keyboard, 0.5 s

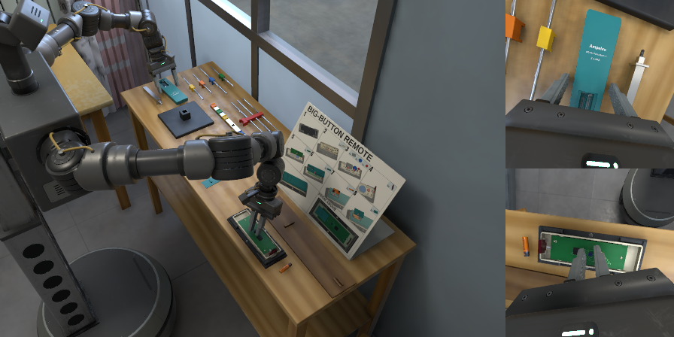R 6 1092 823, -22 93 -29, -81 0 59, 16. L -366 1111 1599, 22 93 -28, -79 0 -61, 74. Base. Camera 1133, 0 71 70, 100 0 0

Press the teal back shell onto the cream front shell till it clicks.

R> r4 L> r5 x32
